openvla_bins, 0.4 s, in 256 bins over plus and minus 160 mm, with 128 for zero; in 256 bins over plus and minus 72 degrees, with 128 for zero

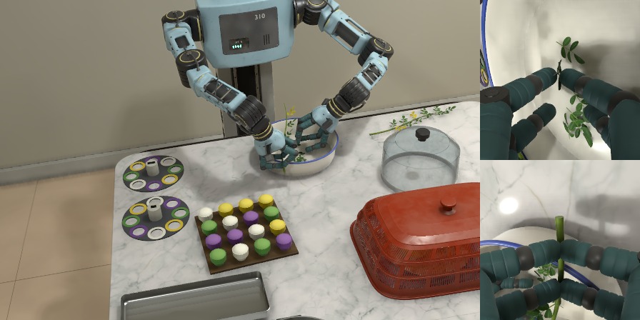R 127 11 1678, 46 62 63, -89 36 29, 0, tips 19 -6 109, 19 6 109, -19 6 109, -19 -6 109. L 188 -63 1787, -64 60 48, 76 56 33, 1, tips 18 7 130, 19 -10 132, -19 -11 131, -19 31 131. Base. Camera 1786, -9 -82 -57

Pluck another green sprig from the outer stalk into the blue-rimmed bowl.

128 128 128 128 128 128 1 128 128 128 128 128 128 128 128 128 128 128 128 134 124 86 135 124 131 25 128 132 127 128 121 129 128 123 128 128 132 128 128 128 128
